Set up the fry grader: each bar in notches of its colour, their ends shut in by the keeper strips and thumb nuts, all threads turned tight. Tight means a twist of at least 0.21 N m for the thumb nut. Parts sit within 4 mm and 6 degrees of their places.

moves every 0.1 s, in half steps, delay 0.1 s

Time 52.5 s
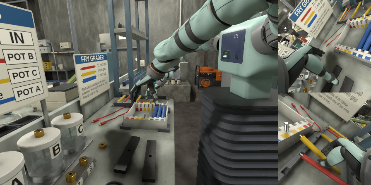C515 R518583492496597476402501521022t513522604i517557606m503557605e578502551 L505549387500600500585500448081t513510603i518411604m503410605e561475316

Ri500494500m500495500
Rt500505500i500494500m500495500
Rt500501500i500498500m500495500
Rt500500499m500497500
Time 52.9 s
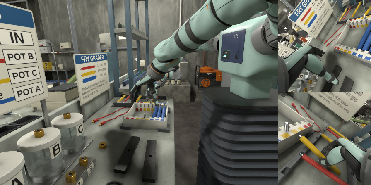C515 R518583492496597476402501521013t513526605i517552606m503552606e578502551 L505549387500600500585500448081t513510603i518411604m503410605e561475316

Rt500505498i500496498m500499499
Rt501508498i500495498
R503492501
R503468501502500499500i500496499
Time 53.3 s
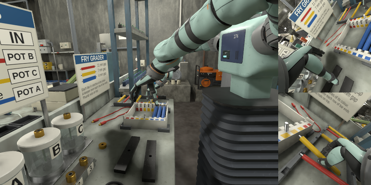C515 R518583492496597477402501521012t513526604i518550605m503551605e578502551 L505549387500600500585500448081t513510603i518411604m503410605e561475316

R502440499501500497500m500498499
R500418493501500494500
R498408482502498492500
R495424451502496482500e459446474
